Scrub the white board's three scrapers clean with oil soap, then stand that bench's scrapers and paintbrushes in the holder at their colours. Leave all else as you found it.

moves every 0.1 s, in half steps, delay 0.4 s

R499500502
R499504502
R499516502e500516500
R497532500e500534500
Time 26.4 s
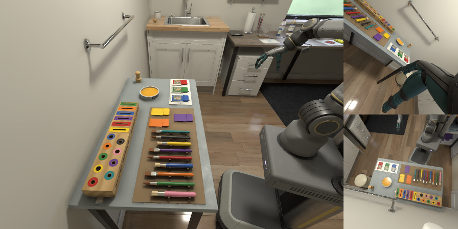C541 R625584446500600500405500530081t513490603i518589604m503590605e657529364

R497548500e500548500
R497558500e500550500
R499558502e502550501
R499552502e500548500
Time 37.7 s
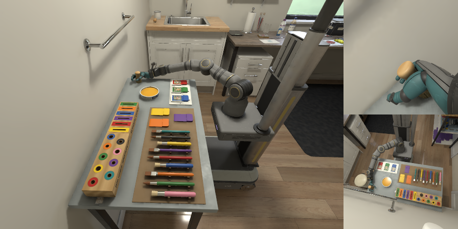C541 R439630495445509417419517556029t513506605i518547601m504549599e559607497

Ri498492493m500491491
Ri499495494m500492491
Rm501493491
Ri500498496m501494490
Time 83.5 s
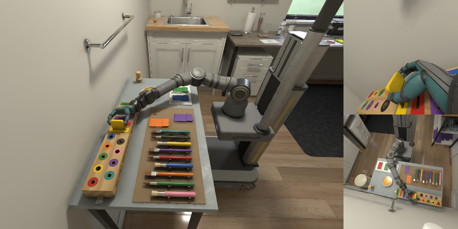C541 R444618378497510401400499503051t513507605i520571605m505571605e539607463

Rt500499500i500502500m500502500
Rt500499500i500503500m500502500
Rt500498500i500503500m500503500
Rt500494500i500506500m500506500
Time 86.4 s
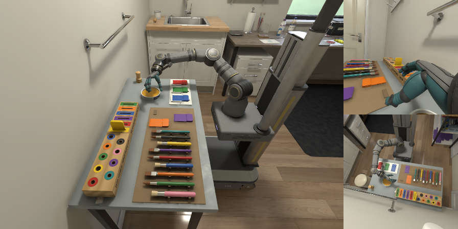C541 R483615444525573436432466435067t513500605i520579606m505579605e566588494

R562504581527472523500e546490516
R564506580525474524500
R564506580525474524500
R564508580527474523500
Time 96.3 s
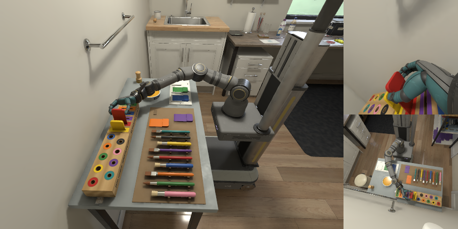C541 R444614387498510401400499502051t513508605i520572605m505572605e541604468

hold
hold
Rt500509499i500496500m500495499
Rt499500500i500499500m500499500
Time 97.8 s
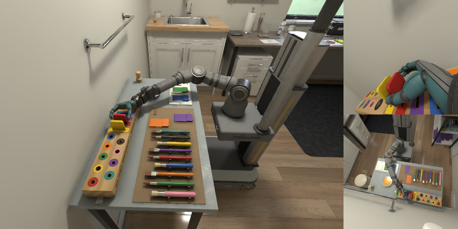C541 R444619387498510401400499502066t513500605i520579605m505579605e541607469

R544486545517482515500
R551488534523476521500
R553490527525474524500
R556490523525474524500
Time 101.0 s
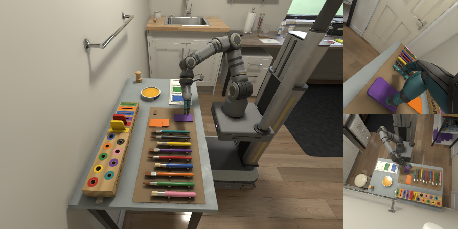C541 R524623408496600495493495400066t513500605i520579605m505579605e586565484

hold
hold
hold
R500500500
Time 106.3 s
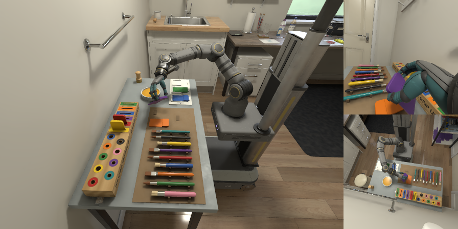C541 R489606409528570434431467436051t513507605i520571605m506570606e565581487

R437494498475526476500
R436496496475526476500
R435498495475526476500
R435500492475526476500
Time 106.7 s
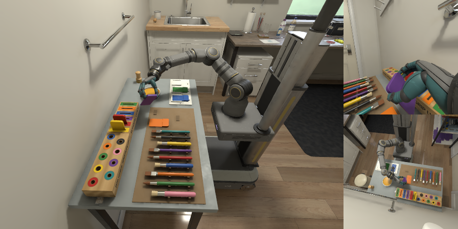C541 R475604409525552418415471456051t513507605i520571605m506570606e557587485

R436502489475526476500
R438504485475526476500
R440506482475526476500
R444508477476526478500
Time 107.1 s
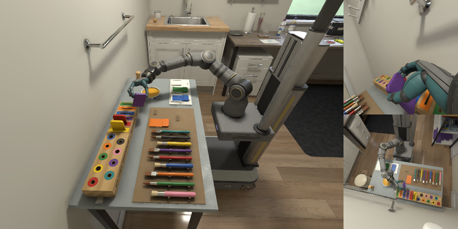C541 R462603408518534408405480475051t513507605i520571605m506570606e552592481

R454510470481522481500
R468512466487516487500
R484508475493508493500
hold
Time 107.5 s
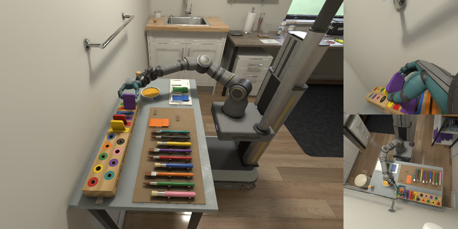C541 R452603405508518402401491491051t513507605i520571605m506570606e548595478

hold
R501500502t499517498m500490498
hold
R500500500
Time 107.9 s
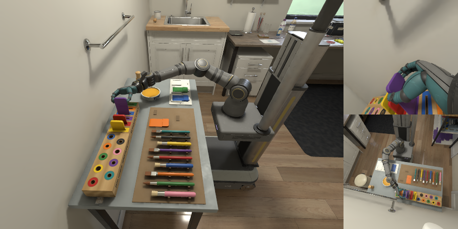C541 R444605399498508400400501502051t513507605i520571605m506570606e545598473

R499502491501502502500
R497504485502502503500
R499508484t502517499i499493500
R500512493
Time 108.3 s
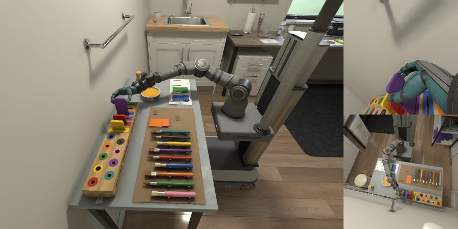C541 R444605399498508400400501502051t511507604i520571605m506571605e545598473

R501522497
R500530500
R500538500
R501540502
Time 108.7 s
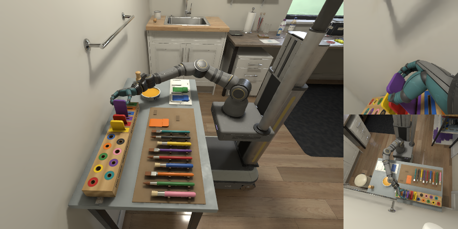C541 R444606397497509400400499503051t511507604i520570605m506570605e544599473

R501542502
R501536502
R498522501
R498510501
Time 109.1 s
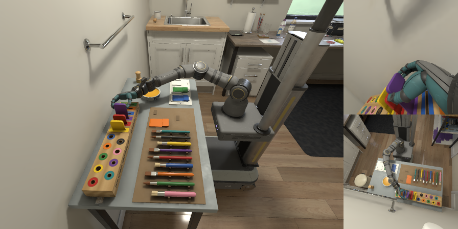C541 R444612397497509400400499503051t512507605i520570606m506570605e543604474

hold
R501500502
hold
Rt501513499i499495500m499493499
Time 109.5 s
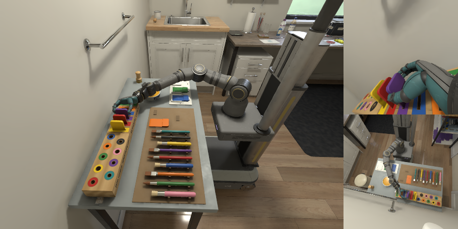C541 R444618397497509400400499503051t512507605i520570606m506570605e543607474

Rt500504500i500498500m500497500
Rt500499500i500501500m500501500
Rt500499500i500501500m500501500
Rt500498500i500502500m500502500
Rt500498500i500503500m500502500
Rt500494500i500506500m500507500
R500498500t500495500i500506500
Rt500497500
hold
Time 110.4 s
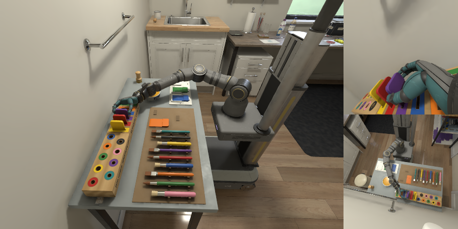C541 R444619397497509400400499503056t513504605i520573606m506573606e543607474

R503498505501500502500
R512494526502498503500
R523488550506494506500
R534486559512486511500
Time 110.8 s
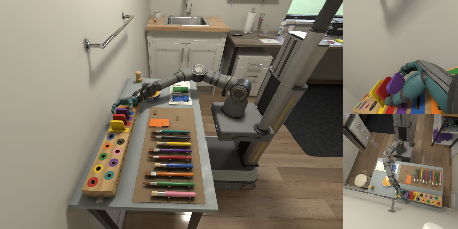C541 R444618397497509400400499503067t513500605i520579606m506579606e543607474

R542488557519480519500
R545490552524476522500
R549490547525474524500
R550490544528472525500
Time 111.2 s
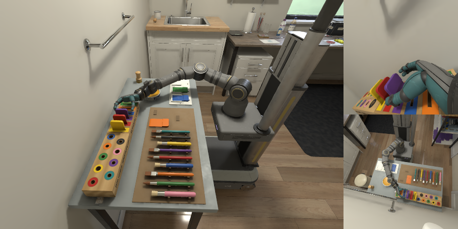C541 R448617404500513401400495499067t513500605i520579606m506579606e546604479

R552492543528472525500
R553494542525474524500
R556494538525474524500
R556494535525474524500
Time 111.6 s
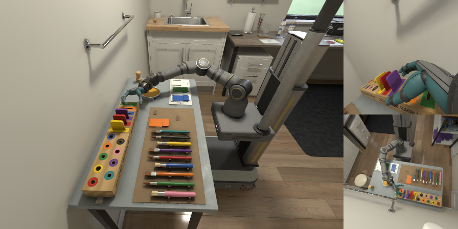C541 R457616413512530405403482482067t513500605i520579606m506579606e550600484

R556494535527474523500
R556496535527474523500
R556496535525472524500
R558496534525472524500
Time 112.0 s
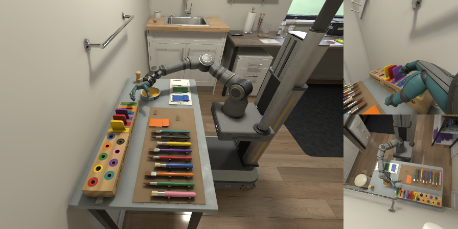C541 R466615420520545413411472465067t513500605i520579606m506579606e554596487

R558496534525474524500
R560498533527474523500
R560500533527474523500
R560500530525474524500
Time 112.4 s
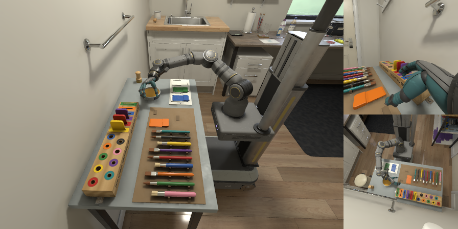C541 R477615427525563426423467446067t513500605i520579606m506579606e559591490

R560502530525474524500
R562502529527472523500e543476510
R562504529527474523500
R562504529525474524500
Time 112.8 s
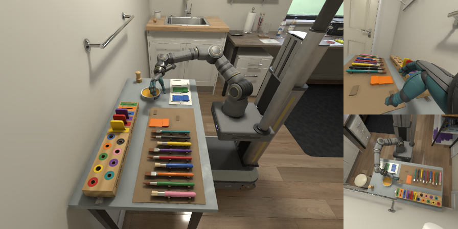C541 R488616433525578443439467428067t513500605i520579606m506579606e566586493

R562506529525474524500
R562508529527474523500
R561510527527474523500
R561512527527474523500
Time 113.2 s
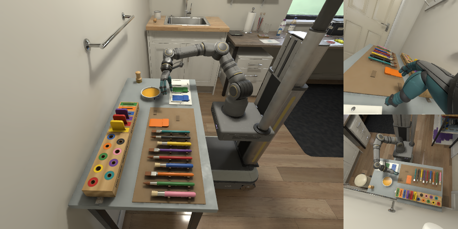C541 R501617440518591463459472413067t513500605i520579606m506579606e577579495

R561516527525474524500
R560520526524474522500
R556526523526474521500
R545534518521480517500
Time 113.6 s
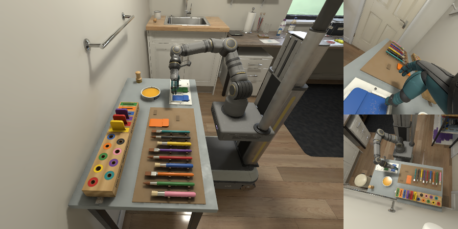C541 R512619446507598481478483404067t513500605i520579606m506579606e588575495

R533536514515486512500
R517526508
R507512503
R500502500500498500500
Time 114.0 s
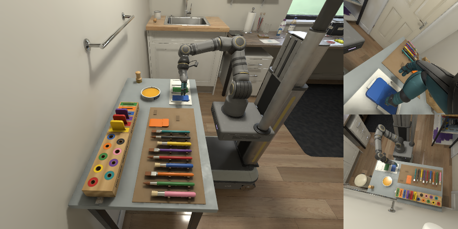C541 R522624451495600497495497400067t513500605i520579606m506579606e599572495

R500500500
hold
R500504500
R499522503500498500500
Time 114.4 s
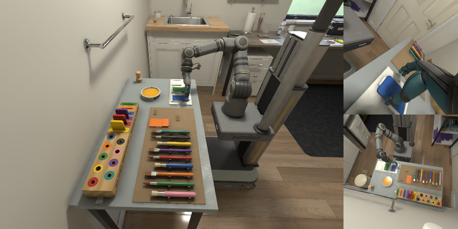C541 R524627452492600500498500400067t513500605i520579606m506579606e601573496

R498542504
R497548502500498500500
R498542501
R500526500
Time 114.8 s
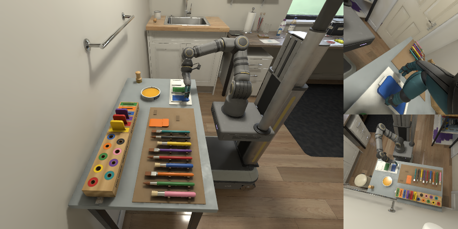C541 R524629452492600500499500400067t513500605i520579606m506579606e601573496

hold
hold
hold
Rt500505500i500496500m500495500
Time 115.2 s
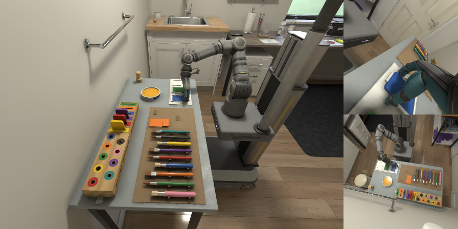C541 R524636453492600500500500400067t513500605i520579606m506579606e599575498

Rt500510500i500490500m500489500
Rt500503500i500499500m500498500
R498502501t500510500i500495500m500496499
Rt501515499i499493500m499494499
Rt501517499i499491500m499492499
Rt501516499i499490500m500491499
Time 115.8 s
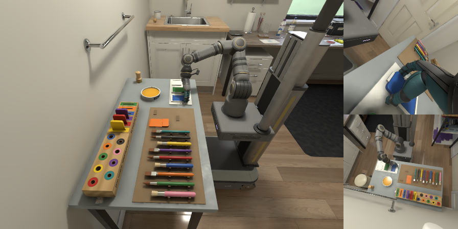C541 R524636453492600499500499400057t513504605i520575605m506573606e599575498

Rt501516498m500490498
hold
R500498500t500516498
R503490501
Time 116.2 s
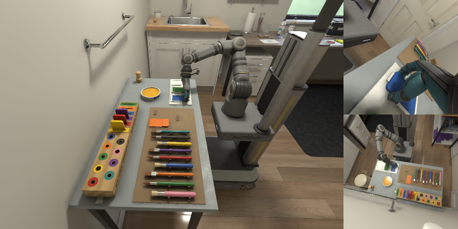C541 R524636453492600499500500400052t513509605i520573605m505572605e599575498

R506478501
R503462501499502498500
R497446499496506493500
R485438495487512487500
R472438490481518481500
R459444488476522478500
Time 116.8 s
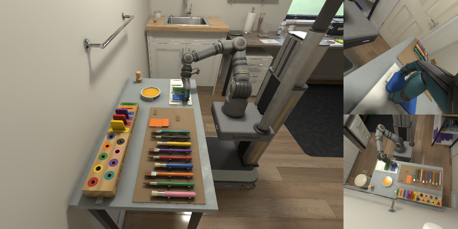C541 R525635453492600500500500400051t512508605i519572606m505572605e600575497

R450450485475526476500
R444456484474526474500
R440462482474526474500
R439468480475526476500
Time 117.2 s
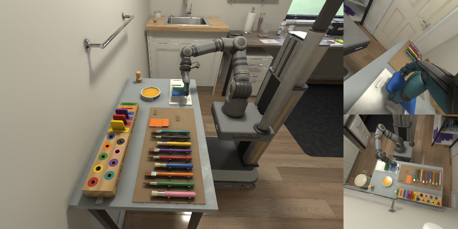C541 R522623451500600491491491401051t512508605i519572606m505572605e596574496

R438472481475526476500
R436474479475526476500
R435476478475526476500
R435480478475526476500
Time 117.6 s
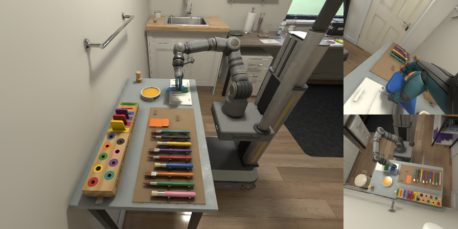C541 R512615448514595474473478406051t512508605i519572606m505572605e586576496

R435482478475526476500
R435484478475526476500
R436486475475526476500
R436488475475526476500
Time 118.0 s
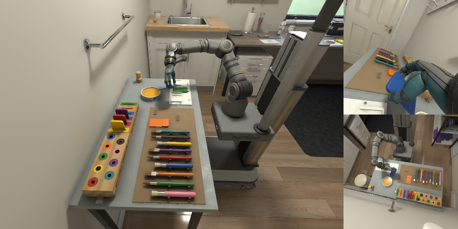C541 R502610444522588458456471415051t512508605i519572606m505572605e578578495

R436490475475526476500
R436490475475526476500
R438492474475526476500
R437492472475528476500
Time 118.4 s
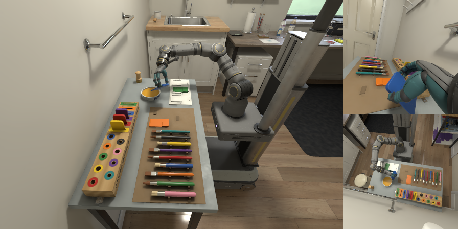C541 R489606438528574438436467431051t512508605i519572606m505572605e567584492

R438494471476528478500
R438496471476526478500
R440496470475526476500
R439498468475526476500
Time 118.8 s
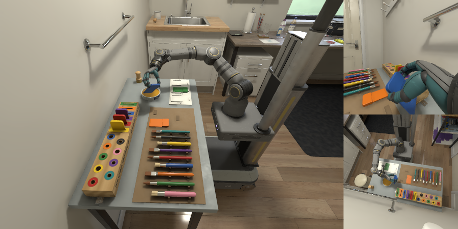C541 R477604432527558423420469448051t512508605i519572606m505572605e561588489

R440498467475526476500
R441502464475526476500
R443504463475528476500
R445504459475528476500
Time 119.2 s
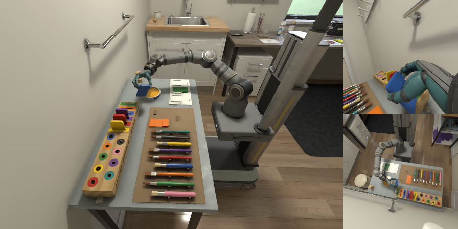C541 R466603427522543412410475465051t512508605i519572606m505572605e556591487

R448506457475526476500
R458510453477522479500
R468512454483518485500
R480512463489512490500
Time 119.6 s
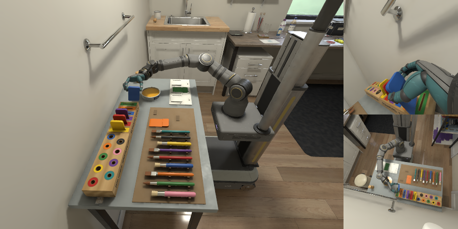C541 R455603420512525404402486484051t512508605i519572606m505572605e552594483

R490506478
R497502492499502498500
hold
R501498502
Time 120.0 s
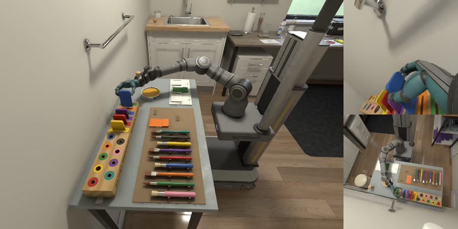C541 R446604411499509400400499501051t512508605i519572606m505572605e547597478

hold
hold
hold
hold
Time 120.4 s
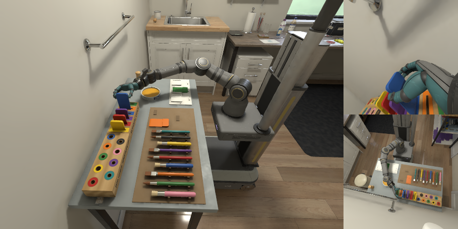C541 R445605409498508400400500502051t512508605i519572606m505572605e547598478

R503498501
hold
hold
hold
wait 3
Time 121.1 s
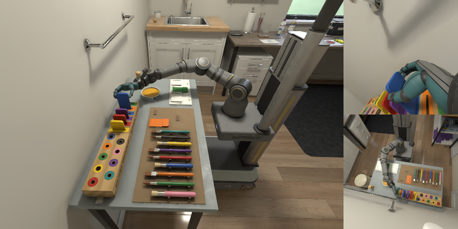C541 R445605409498508400400500502051t512508605i519572606m505572605e547597478

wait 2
R498504489502500499500
R496508483503500501500
R496512483
R498516494
R501522497
R502530499
R501536502
R499548503
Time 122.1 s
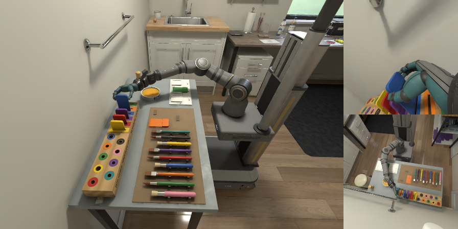C541 R444606407498510400400500502051t512508605i519572606m505572605e546598477

R498548501
R498544501502500499500t496517498i500490499m500493500
R500524500t499492501i501502500m500503502
Rm500505502
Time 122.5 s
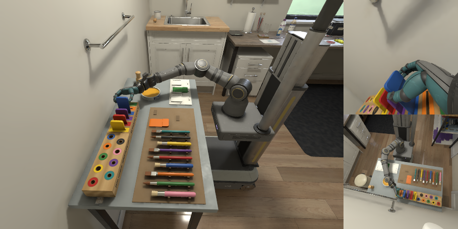C541 R445612406498509400400500502050t515508605i520572606m506570604e546602478

R501506497m499506502
Rm499505501
Rm498504501
R500498500500500500500
